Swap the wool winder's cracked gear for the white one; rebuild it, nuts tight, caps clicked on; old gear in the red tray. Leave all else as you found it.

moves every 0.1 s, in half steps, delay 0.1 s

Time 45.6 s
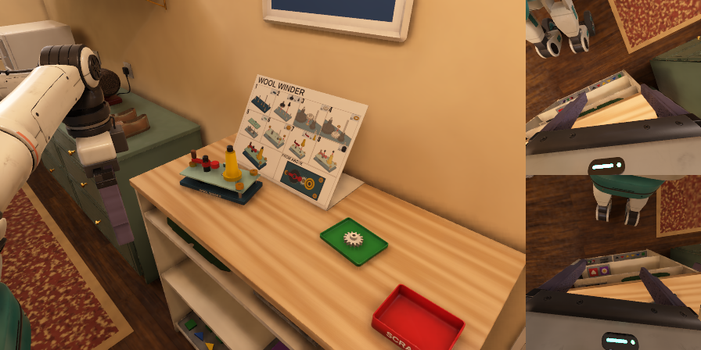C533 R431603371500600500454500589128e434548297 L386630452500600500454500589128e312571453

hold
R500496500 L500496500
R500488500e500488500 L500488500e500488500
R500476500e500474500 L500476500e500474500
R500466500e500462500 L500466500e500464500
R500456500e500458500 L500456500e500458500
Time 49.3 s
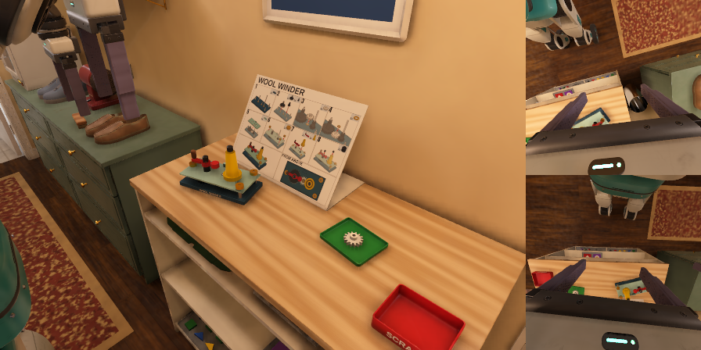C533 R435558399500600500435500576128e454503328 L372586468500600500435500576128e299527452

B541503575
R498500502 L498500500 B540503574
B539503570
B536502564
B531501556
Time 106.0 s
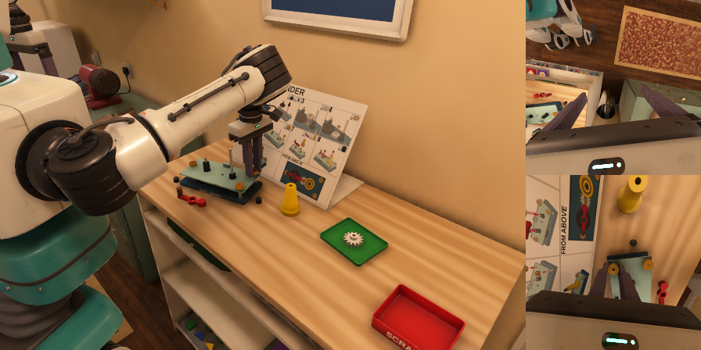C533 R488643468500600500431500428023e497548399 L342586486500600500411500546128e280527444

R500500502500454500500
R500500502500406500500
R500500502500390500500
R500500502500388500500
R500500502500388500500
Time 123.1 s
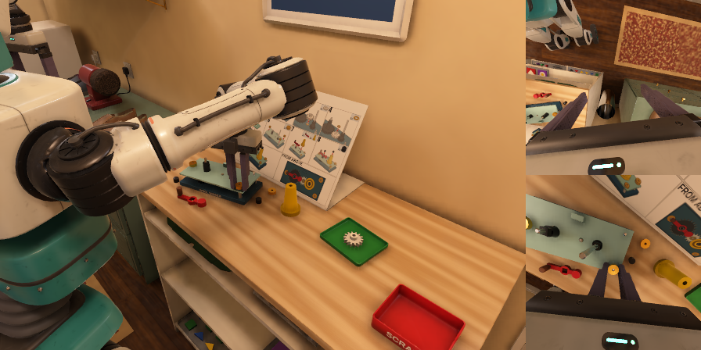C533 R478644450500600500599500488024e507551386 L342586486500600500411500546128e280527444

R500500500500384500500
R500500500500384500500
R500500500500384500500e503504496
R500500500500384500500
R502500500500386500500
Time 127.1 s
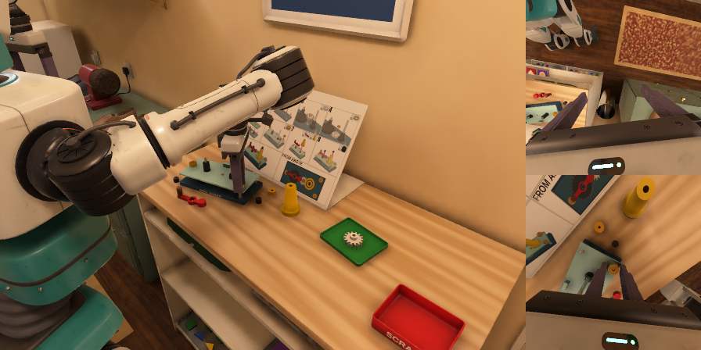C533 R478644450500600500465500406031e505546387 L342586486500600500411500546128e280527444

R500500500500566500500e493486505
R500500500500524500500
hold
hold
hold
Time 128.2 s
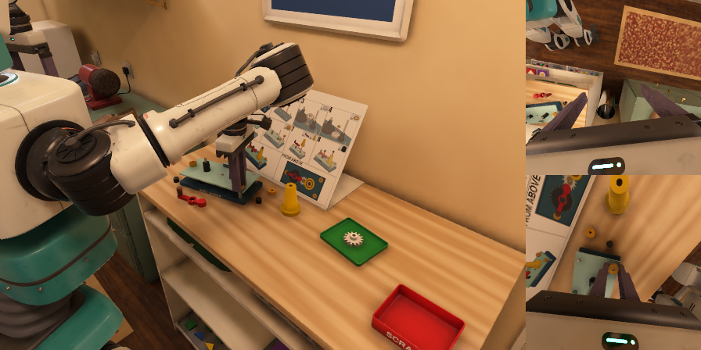C533 R478643450500600500471500404022e505545387 L342586486500600500411500546128e280527444

R502500500500384500500
R502500500500384500500
R502500500500384500500e502506498
R502500500500386500500
R502500500500386500500
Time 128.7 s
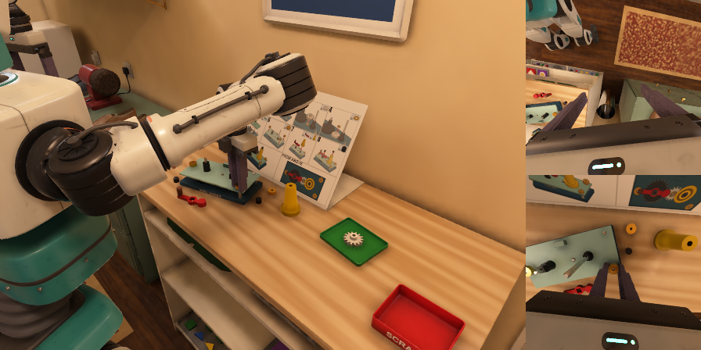C533 R478643450500600500572500430022e507549386 L342586486500600500411500546128e280527444

R502500502500384500500
R502500502500384500500e502508498
R502500502500384500500
R500500502502384500500
R500500502502384500500e502506498
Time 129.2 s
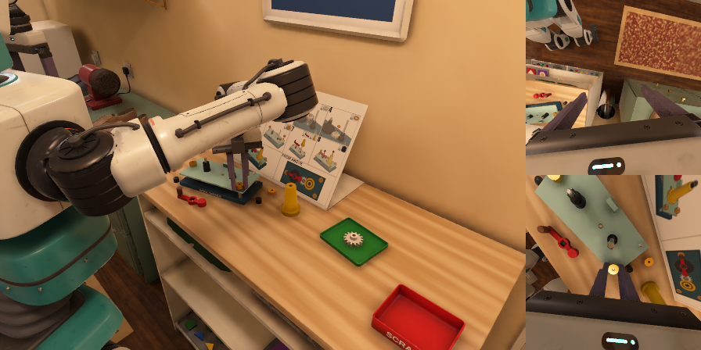C533 R478643450500600500591500541022e508552386 L342586486500600500411500546128e280527444

R500500502500384500500
R500500502500386500500
R500500502500386500500e503504496
R500500502500384500500
R500500500500384500500
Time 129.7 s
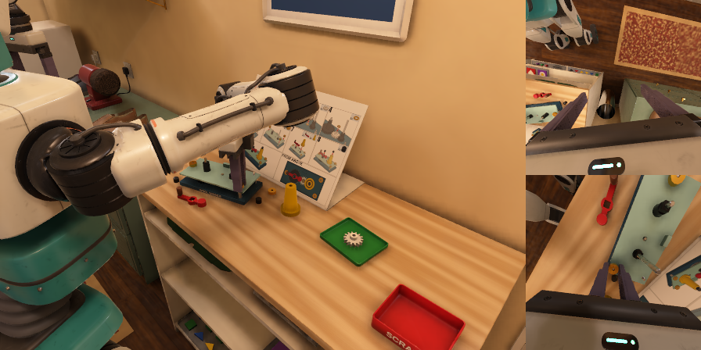C533 R478643450500600500517500599022e508553385 L342586486500600500411500546128e280527444

R500500500500384500500
R500500500500384500500e500500500
R500500500500384500500
R500500500500384500500
R500500500500394500510
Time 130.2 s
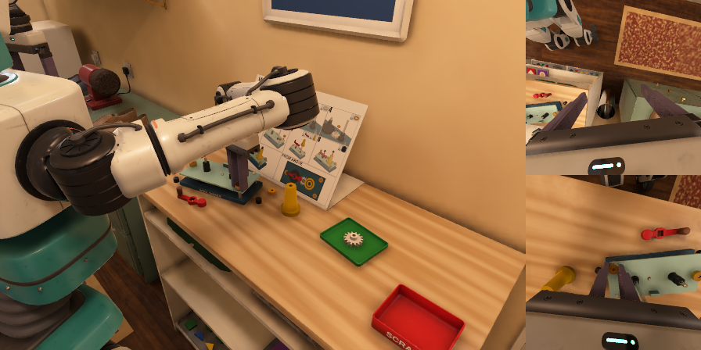C533 R478643450500600500420500560022e509554385 L342586486500600500411500546128e280527444

R500500500500434500509
R500500500500476500500
hold
hold
hold
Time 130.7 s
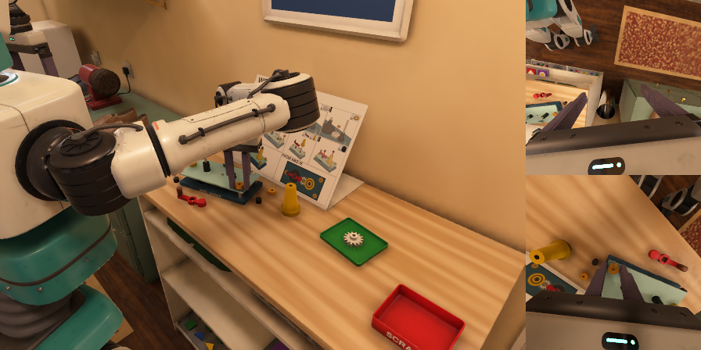C533 R478643450500600500403500523031e509556385 L342586486500600500411500546128e280527444

R500500500500508500500
R500500500500548500500
R500500500500592500500e498490502
R500500500500612500500
R500498500500616500500
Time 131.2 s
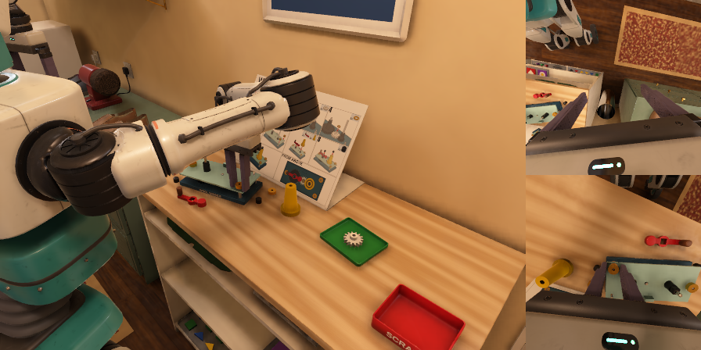C533 R478643451500600500431500572031e509554385 L342586486500600500411500546128e280527444

R500500500500616500500
R500500500500614500500e498490502
R500500500500614500500
R498500500502616500500
R500502500502616500500
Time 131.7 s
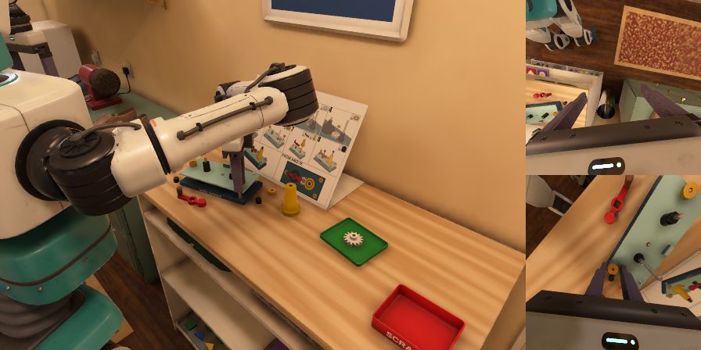C533 R478643451500600500522500598031e508553386 L342586486500600500411500546128e280526444

R500500500500616500500e498492502
R500500500500616500500
R500500500500614500500
R500500500500614500500e498490500
R500498500500616500500
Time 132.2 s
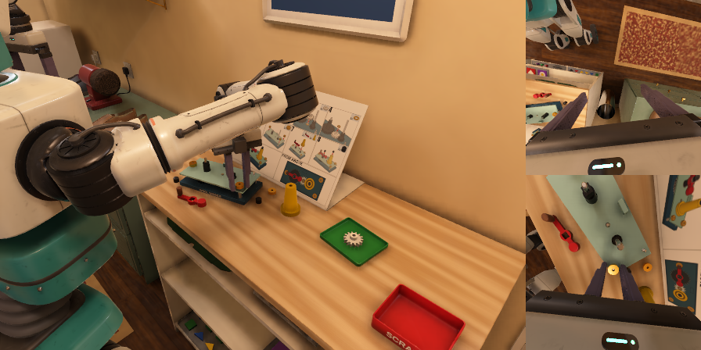C533 R478643450500600500599500515031e508551386 L342586486500600500411500546128e280527444

R500498500500616500500
R500500500500614500500e495488503
R500502500500614500500
R500500500500616500500
R500500500500616500500
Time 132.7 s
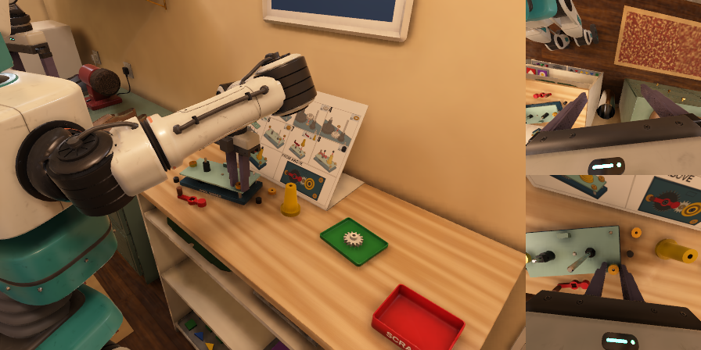C533 R478643450500600500568500426031e507549386 L342586486500600500411500546128e280527444

R500500500500616500500
R500500500500614500500e493484505
R500500500500614500500
R500498500500616500500
R500500500500608500469
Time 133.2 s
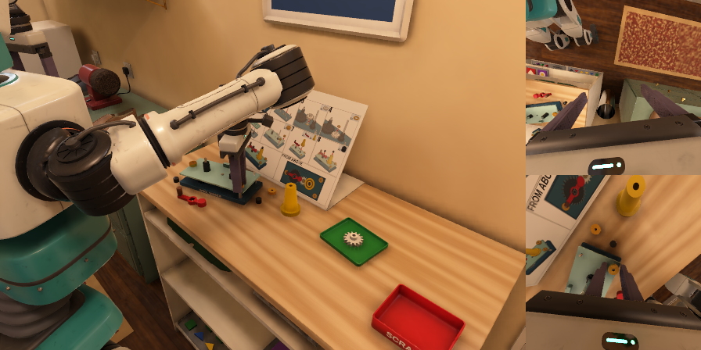C533 R478643450500600500456500410031e506545387 L342586486500600500411500546128e280527444

R500500500498566500500
R498500500498524500500
R500500500
hold
hold
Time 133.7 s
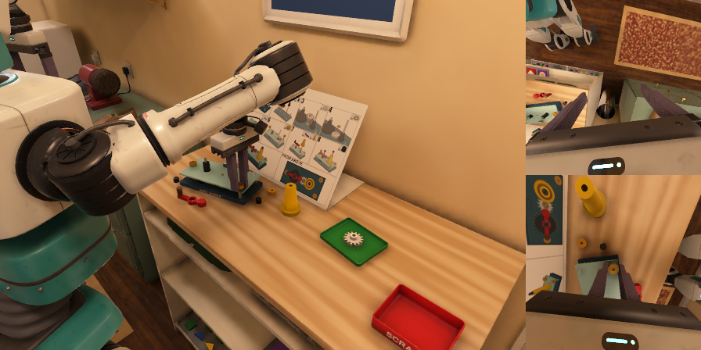C533 R478643450500600500431500428023e505545388 L342586486500600500411500546128e280527444

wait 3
R500500500500450500500
R500500500500402500500
R502500500500386500500e505508497
R502500500500386500500
R502500500500386500500
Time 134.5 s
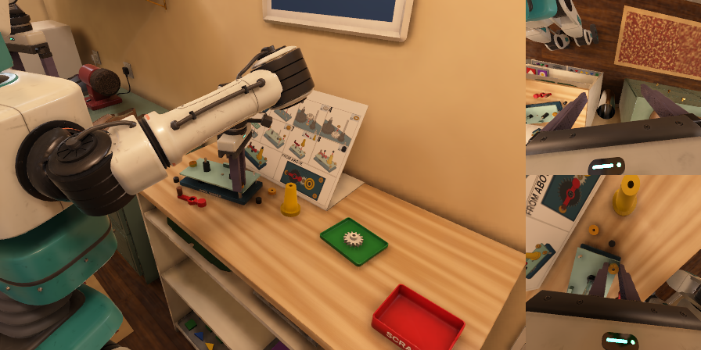C533 R478643450500600500493500400023e506547387 L342586486500600500411500546128e280527444

R502500500500384500500
R502500500500384500500e502506498
R502500500500384500500
R502500500500384500500
R502500502500386500500
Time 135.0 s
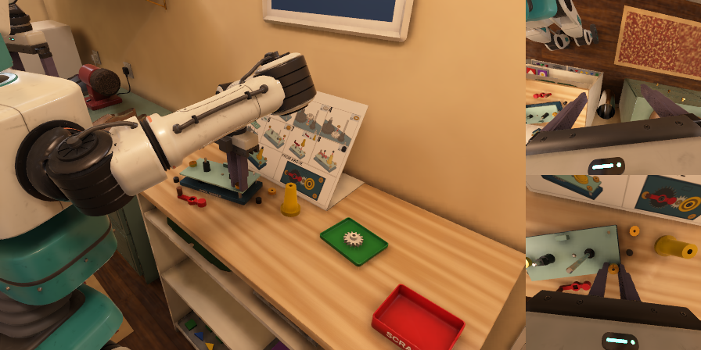C533 R478643450500600500585500448023e507550386 L342586486500600500411500546128e280527444

R502500502500386500500
R500500502500384500500e503504496
R500500502500384500500
R500500502500384500500
R500500502500386500500
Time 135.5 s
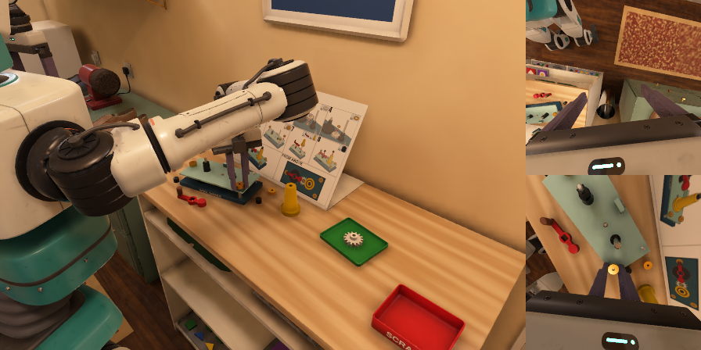C533 R478643450500600500591500541023e508551386 L342586486500600500411500546128e280527444

R500500502500386500500e503502496
R500500502500384502500
R500500500500384500500
R500500500500384500500
R500500500500384500500e500506502
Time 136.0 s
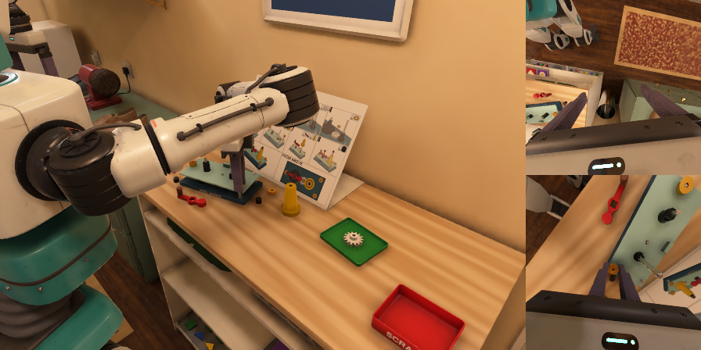C533 R478643450500600500495500600023e509554385 L342586486500600500411500546128e280527444

R500500500500384500500
R500500500500384500500
R500500500500386500500e500500500
R500500500500394500510
R500500500500432500508
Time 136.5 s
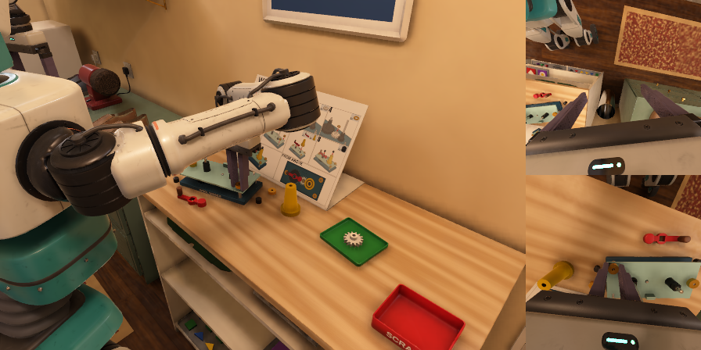C533 R478643451500600500409500542023e509555385 L342586486500600500411500546128e280527444

hold
R500500500500496500500
R500500500500508500500
R500500500500550500500
R500500500500592500500
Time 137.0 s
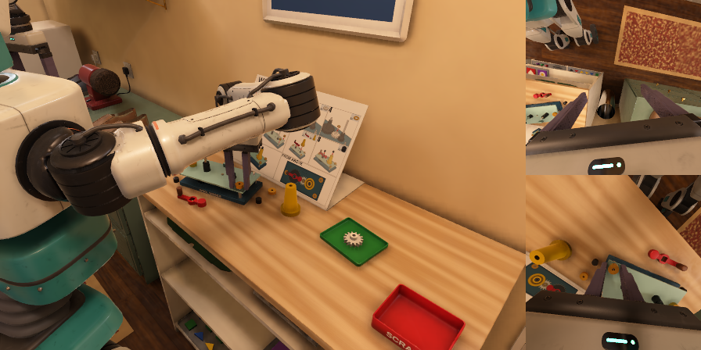C533 R478643450500600500403500525031e509555385 L342586486500600500411500546128e280527444

R500500500500612500500
R500500500500614500500e498490502
R500500500500614500500
R498500500500616500500
R498500500500616500500
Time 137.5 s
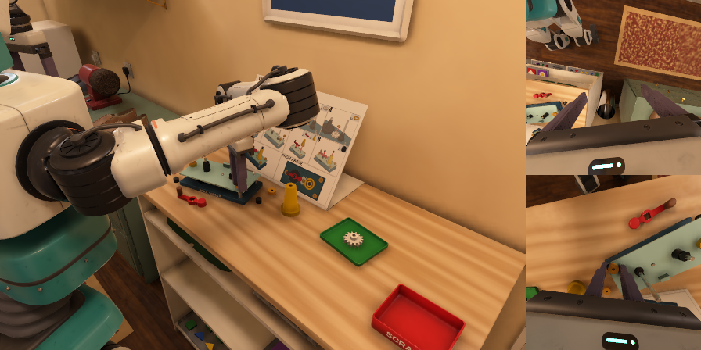C533 R478643450500600500468500595031e509554385 L342586486500600500411500546128e280527444

R500500500500616500500e498490502
R500500500500616500500
R500500500500614500500
R500500500500614500500
R500500500502616500500e498488500
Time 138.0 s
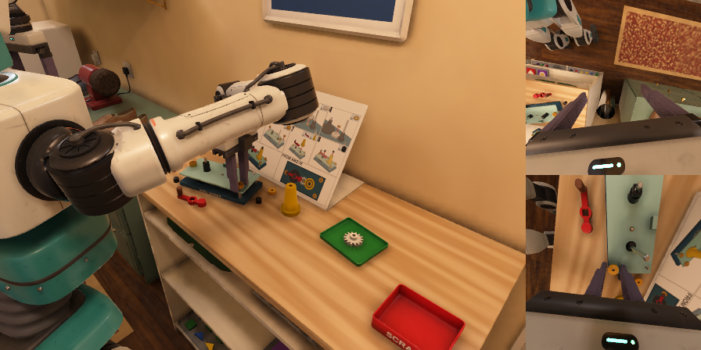C533 R478643450500600500569500572031e508553386 L342586486500600500411500546128e280526444

R500500500502616500500
R500500500500616500500
R500500500500616500500
R502500500500614500500e495488503
R500500500500614500500
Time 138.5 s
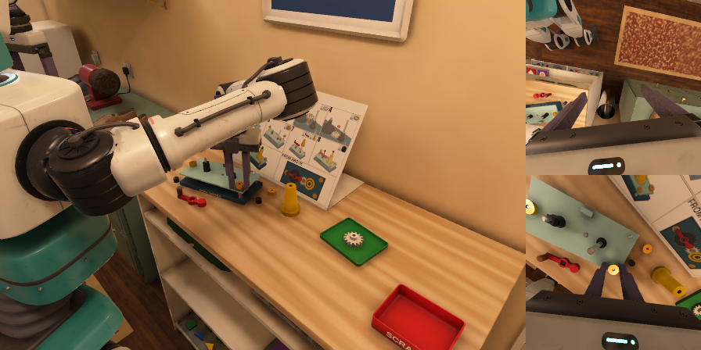C533 R478643450500600500592500461031e507550386 L342586486500600500411500546128e280527444

R500498500500616500500
R500500498500616500500
R500500500500614500500e493484505
R500500502500614500500
R500500502500616500500
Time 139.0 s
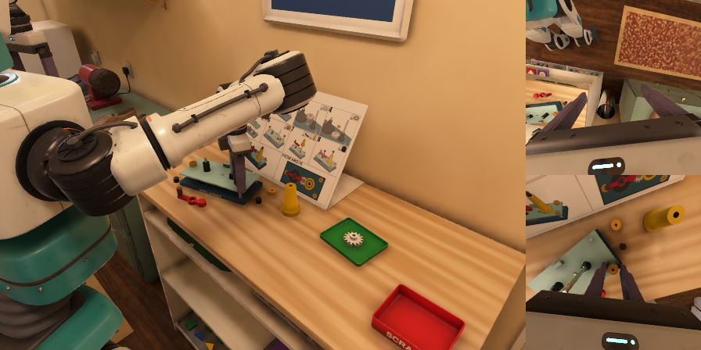C533 R478643450500600500520500402031e506547387 L342586486500600500411500546128e280527444

R500500498500616500500
R500500500500608500469
R500500500500566500500
R500500500500524500500
hold
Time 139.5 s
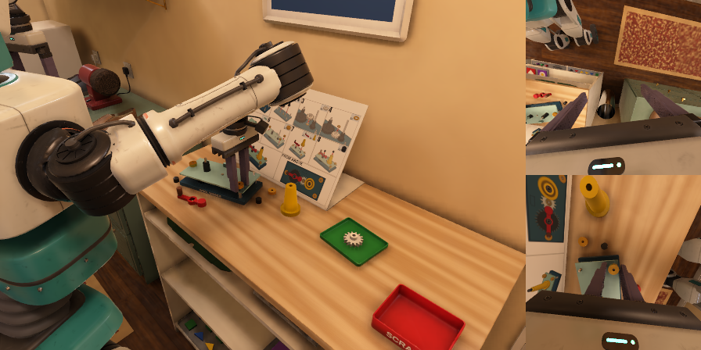C533 R478643450500600500432500426031e505545387 L342586486500600500411500546128e280527444

hold
hold
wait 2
R500500500500450500500
R500500500500402500500
R500500500500386500500e502508500
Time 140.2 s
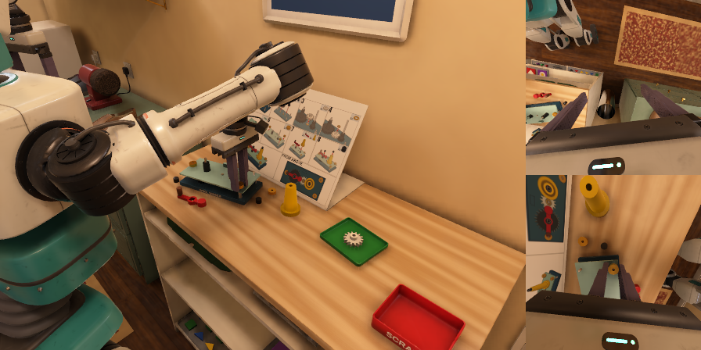C533 R478643450500600500452500413023e506546387 L342586486500600500411500546128e280527444

R500500500500386500500
R500500500500384500500
R500500500500384500500
R500500500500386500500
R500500500500386500500e502508500
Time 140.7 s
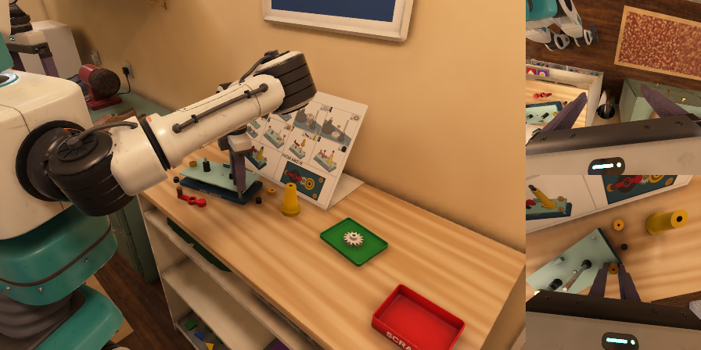C533 R478643450500600500555500416023e507549386 L342586486500600500411500546128e280527444

R500500500500384500500
R500500500500384500500
R500500500500384500500
R500500500500384500500e500504502
R500500500500384500500
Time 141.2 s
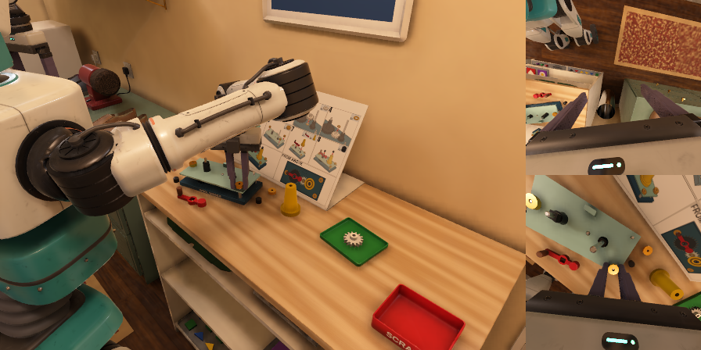C533 R478643450500600500600500499023e508551386 L342586486500600500411500546128e280527444

R500500500500384500500
R500500500500386500500
R500500500500386500500
R500500500500384500500e500500500
R500500500500384500500
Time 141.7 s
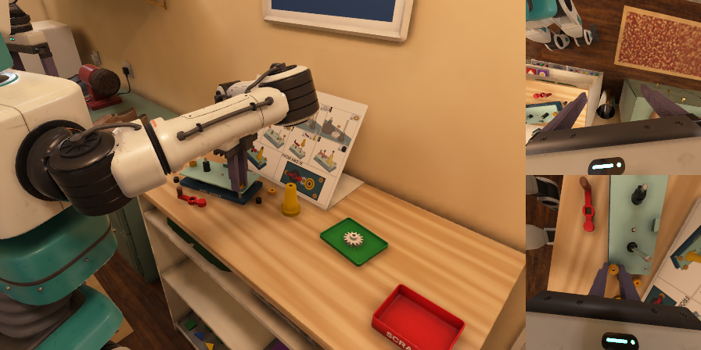C533 R478643450500600500537500593023e508553385 L342586486500600500411500546128e280527444

R500500500500384500500
R500500500500384500500
R500500500500384500500
R500500500500386500500e500500500
R500500500500386500500
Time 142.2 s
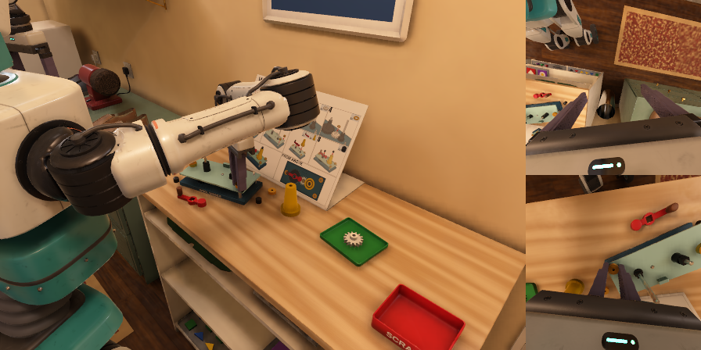C533 R478643450500600500435500576023e509555385 L342586486500600500411500546128e280527444

R500500500500384500500
R500500500500384500500
R500500500500392500500
R500498500500434500500
R500496500500478500500
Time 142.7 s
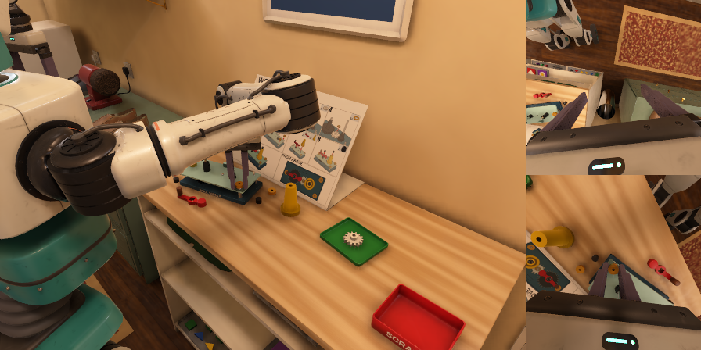C533 R478643450500600500401500484023e509556384 L342586486500600500411500546128e280527444

R500496500500496500500
hold
hold
hold
hold
R500488500
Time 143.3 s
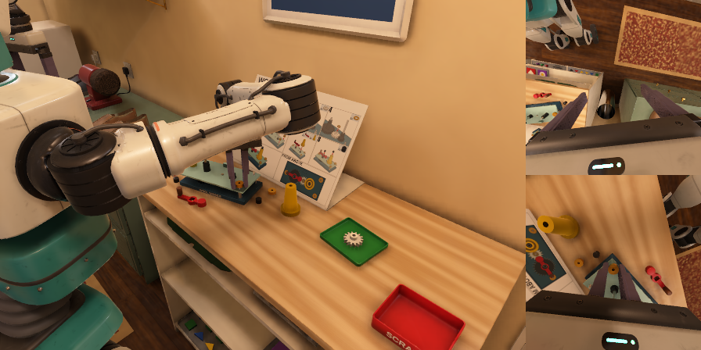C533 R478642450500600500402500480023e509556384 L342586486500600500411500546128e280527444

R502476500500504500500
R509474497500526500500e501482494
R517478495500554500500e504482488
R526492492500576500500e507490485
R530504491500592500500e509498481
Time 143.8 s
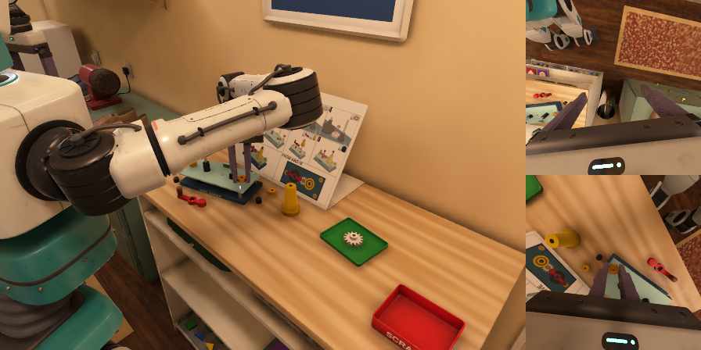C533 R481637450500600500400500508023e510553383 L342586486500600500411500546128e280527444

R532512489500598500500e509502483
R532514489500598500500e509502481
R532518489500600500500e509506483
R532520489500600500500e506504487
R532524489500600500500
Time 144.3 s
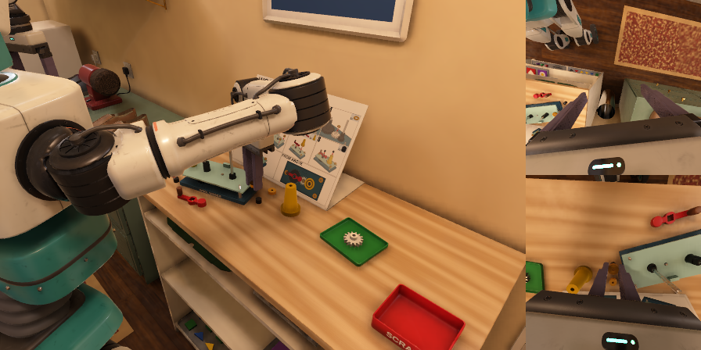C533 R490642446500600500455500589023e512554377 L342586486500600500411500546128e280527444

R532524489500600500500
R532528489500600500500
R530534491502594500500
R524540492502572500500
R515544494500546500500e499510504
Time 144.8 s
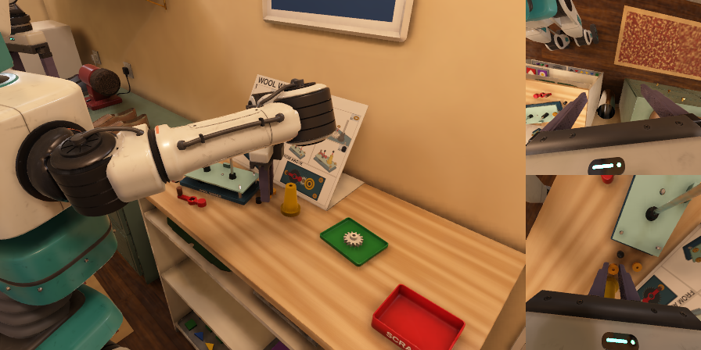C533 R499650444500600500538500592023e514558374 L342586486500600500411500546128e280527444

R507534497500522500500e496506512
R500522500500508500512e499510504
R500510500e499506504
Re500502502
hold
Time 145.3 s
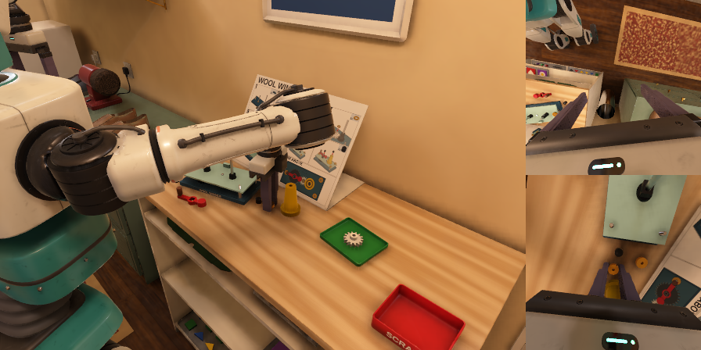C533 R499656443500600500548500588023e514559375 L342586486500600500411500546128e280526444

hold
hold
hold
hold
R500486500
R500468502
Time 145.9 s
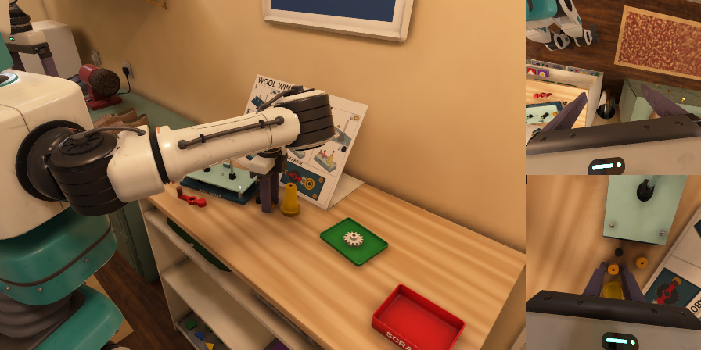C533 R499656443500600500548500588035e514559375 L342586486500600500411500546128e280527444

R495442503500504500500
R491420505500514500500
R482404513500532500500
R468402519498550500500
R453412529498572500500e476448533
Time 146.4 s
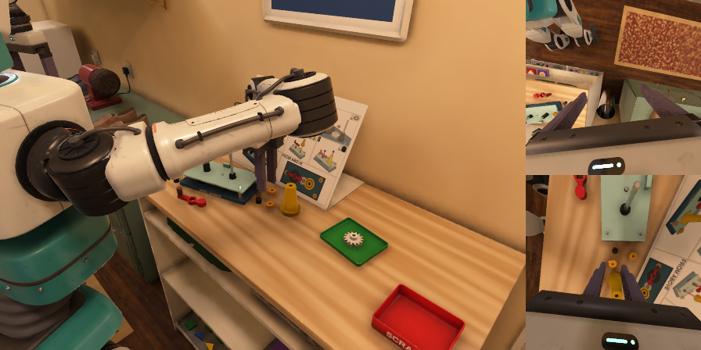C533 R496636445500600501563500578035e514552373 L342586486500600500411500546128e280527444

R443424537500590500500
R439440541500602500500
R436456542500606500500
R436470544500606500500
R436478542500606500500e455472549
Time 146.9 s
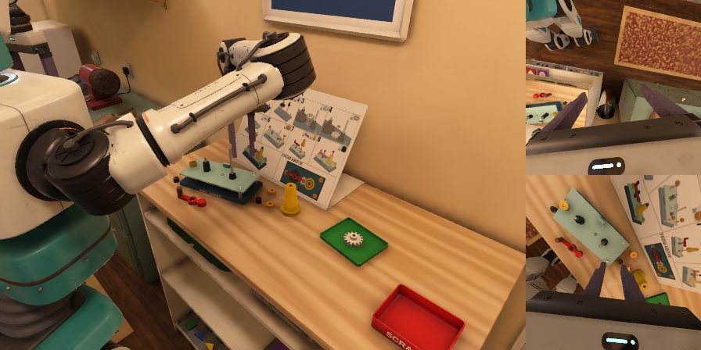C533 R479618457500600500600499490035e504540387 L342586486500600500411500546128e280526444

R436488542500608500500e451474549
R436494542502608500500e449478548
R434500542502608500500
R434506542500608500500
R434512544500606500500
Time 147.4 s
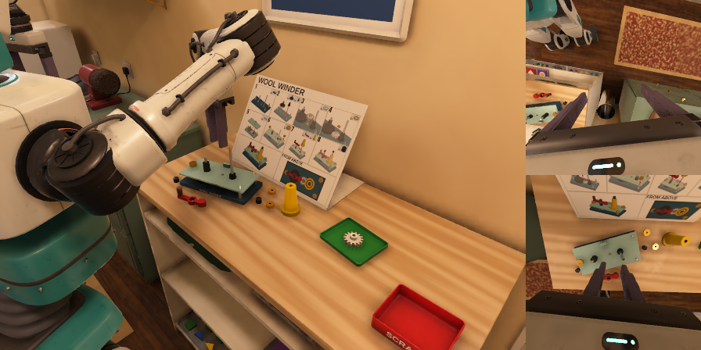C533 R461617469500600499544499410035e489534401 L342586486500600500411500546128e280527444

R436518542502606500500
R436528542502606500500
R436536542502606500500
R443550537500596500500
R452558533500580500500
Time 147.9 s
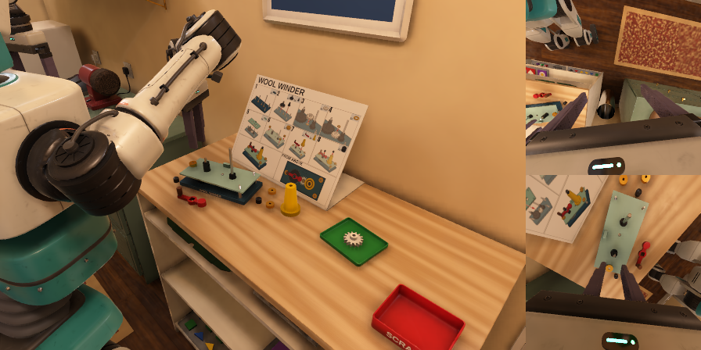C533 R444625480500600499450500413035e472538414 L342586486500600500411500546128e280527444

R470552519502550500500
R489536508502522500500
R498518502
hold
R500500500
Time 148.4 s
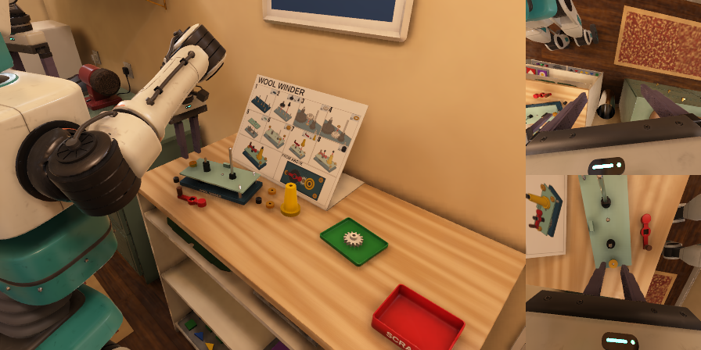C533 R440634483500600500431500427035e467543417 L342586486500600500411500546128e280527444

hold
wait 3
R500510500
R500522500
R500536500
R500542502
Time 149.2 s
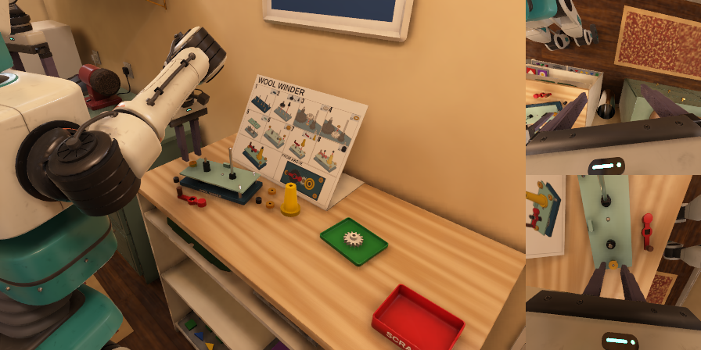C533 R440638483500600500431500427035e467545418 L342586486500600500411500546128e280527444

R500536500
R500524500
hold
hold
hold
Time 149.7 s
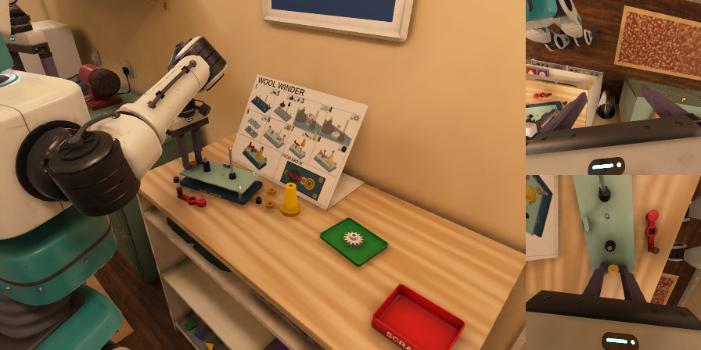C533 R440644483500600500431500427035e467548419 L342586486500600500411500546128e280527444

R500500500500500500464
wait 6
R500500500
hold
hold
R500500500500452500500
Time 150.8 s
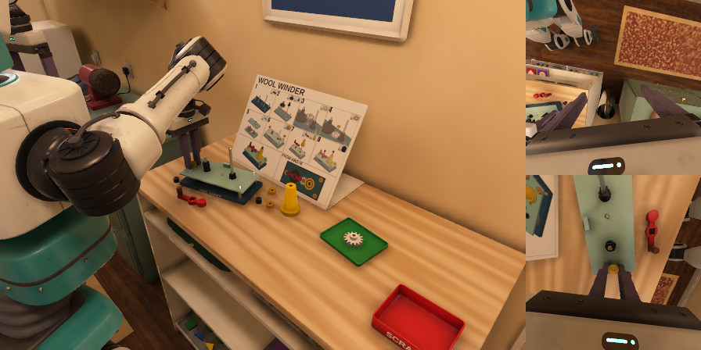C533 R440644483500600500431500427023e467548419 L342586486500600500411500546128e280527444

R500500500500404500500
R500500500500386500500
R500500500500386500500
R500500500500386500500e506508499
R500500500500384500500
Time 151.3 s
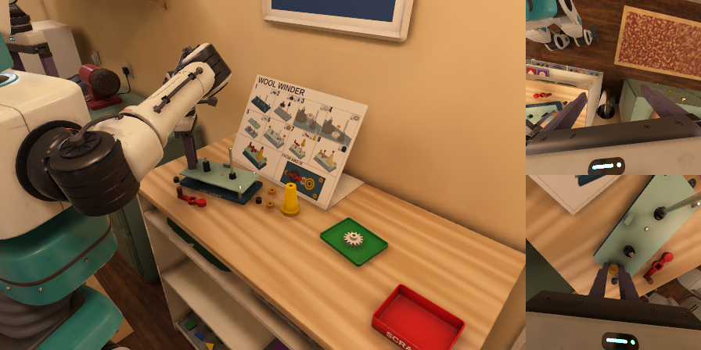C533 R440644483500600500514500401023e469551418 L342586486500600500411500546128e280527444

R500500500500384500500
R500500500500384500500
R500500500500384500500
R500500500500384500500
R500500500500386500500
